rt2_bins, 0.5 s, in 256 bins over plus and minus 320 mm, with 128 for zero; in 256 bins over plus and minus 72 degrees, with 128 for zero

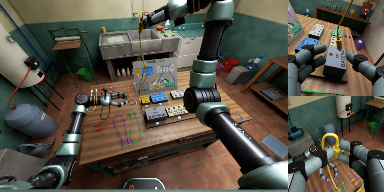R 584 0 639, 28 87 -40, 94 -33 -6, 4, tips 0 -11 145, 12 11 146, -12 10 146. L 554 115 246, 22 -96 -18, -94 -25 21, 32, tips 0 25 146, 12 -24 147, -12 -24 147. Base. Head 0 48. Camera 133 1 746, 67 0 -74, 0 -100 0

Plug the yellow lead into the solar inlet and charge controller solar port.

0 128 127 128 128 128 128 255 128 128 128 128 128 128 128 128 128 130 107 124 138 147 129 191 128 128 128 128 128 128 128 128 128 128 128 128 128 128
